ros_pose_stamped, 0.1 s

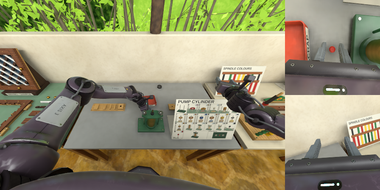R 618 -425 357, 96 -24 -17, -24 -97 0, 61. L 575 -11 35, 5 -50 -86, -100 -10 0, 32. Base. Camera 135 6 711, 67 7 -74, 10 -99 0
right_pose: {position: {x: 0.6182, y: -0.4246, z: 0.3566}, orientation: {x: 0.760, y: -0.094, z: 0.638, w: 0.078}}
right_gripper: {position: 0.0611}
left_pose: {position: {x: 0.5746, y: -0.0113, z: 0.0351}, orientation: {x: 0.715, y: -0.648, z: 0.195, w: 0.174}}
left_gripper: {position: 0.0317}
base: {forward: 0.0000, left: 0.0000, turn_left: 0.000}

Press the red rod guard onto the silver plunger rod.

right_pose: {position: {x: 0.6181, y: -0.4244, z: 0.3567}, orientation: {x: 0.760, y: -0.094, z: 0.638, w: 0.078}}
left_pose: {position: {x: 0.5747, y: -0.0105, z: 0.0221}, orientation: {x: 0.716, y: -0.648, z: 0.195, w: 0.173}}
